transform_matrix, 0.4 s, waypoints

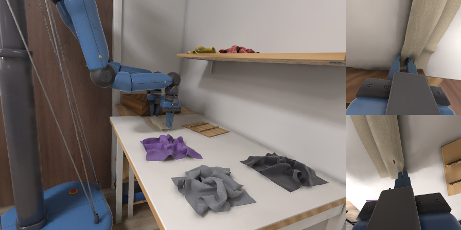R 489 -237 33, 0 0 -100, 99 -14 0, 2. L 527 -5 19, -5 0 -100, -99 14 5, 21. Base. Camera -46 -1047 336, 55 80 -25, 83 -54 8
right matrix: 0.143 0.990 -0.002 0.489 0.990 -0.143 0.001 -0.237 0.001 -0.002 -1.000 0.033; gripper: 0.002
left matrix: -0.140 -0.989 -0.048 0.527 -0.990 0.140 0.003 -0.005 0.004 0.048 -0.999 0.019; gripper: 0.021
base: 0.000 0.000 0.000

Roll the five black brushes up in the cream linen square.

right matrix: 0.143 0.990 -0.003 0.490 0.990 -0.143 0.001 -0.237 0.001 -0.003 -1.000 0.032; gripper: 0.000
left matrix: -0.137 -0.989 -0.054 0.526 -0.991 0.137 0.007 -0.005 0.000 0.054 -0.999 0.016; gripper: 0.022
